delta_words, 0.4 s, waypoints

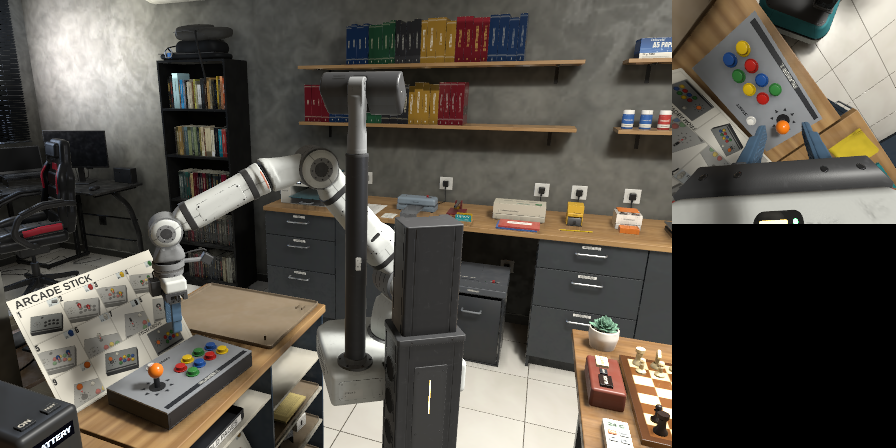R -380 523 1040, -1 100 0, 54 1 -84, 50. Base. Camera 1533, 0 27 96, 100 0 0

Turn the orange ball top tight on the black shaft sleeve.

R right 2 up 2 away 1 tipaway 0 B500500500
